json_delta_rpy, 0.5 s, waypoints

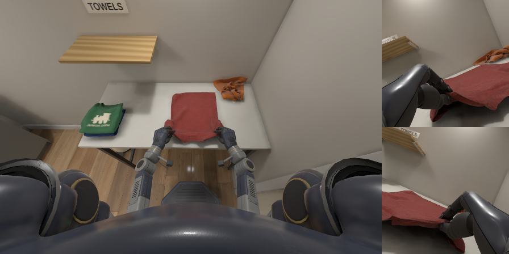R 434 -145 54, 65 38 -66, 70 4 71, 0, tips 15 38 125, 21 50 125, 7 48 126, -13 47 122, -28 49 109. L 434 104 56, 64 -38 -66, -70 4 -71, 0, tips 14 -41 125, 22 -51 126, 5 -51 126, -13 -47 121, -28 -49 109. Base. Head 0 60. Camera 98 0 695, 50 0 -87, 0 -100 0

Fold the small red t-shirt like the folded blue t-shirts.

{"right": {"position": {"x": -15.8, "y": -0.9, "z": -27.2}, "thumb": {"thumb_x": 3.1, "thumb_y": 30.5, "thumb_z": -14.3}, "index": {"index_x": -1.9, "index_y": -17.7, "index_z": -7.9}, "middle": {"middle_x": -2.1, "middle_y": -9.1, "middle_z": -5.0}, "ring": {"ring_x": 0.0, "ring_y": 0.3, "ring_z": 0.0}, "little": {"little_x": 0.1, "little_y": 0.9, "little_z": 0.0}}, "left": {"position": {"x": -15.7, "y": -0.4, "z": -27.6}, "thumb": {"thumb_x": 5.1, "thumb_y": -30.9, "thumb_z": -15.1}, "index": {"index_x": -3.5, "index_y": 17.9, "index_z": -8.6}, "middle": {"middle_x": 0.3, "middle_y": 8.3, "middle_z": -4.0}, "ring": {"ring_x": 0.0, "ring_y": -0.3, "ring_z": 0.0}, "little": {"little_x": 0.1, "little_y": -0.8, "little_z": -0.1}}, "base": {"forward": -0.1, "left": -0.1, "turn_left": 0.0}, "head": {"pan": -0.1, "tilt": -0.1}}
